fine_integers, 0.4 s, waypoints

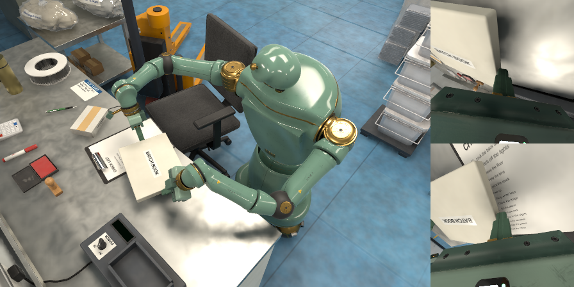R 572 -371 64, 9 34 -94, -36 -87 -35, 0. L 667 -106 66, 31 -54 -78, 53 78 -33, 0. Camera 945 411 987, -46 -45 -76, -69 72 0
57241,-37136,6432,-27305,5298,-378,0,66691,-10584,6579,6378,25141,-6565,0

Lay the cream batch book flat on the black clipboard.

59825,-45045,6264,-27394,3307,-143,38,64815,-19020,6569,4746,25261,-6477,0
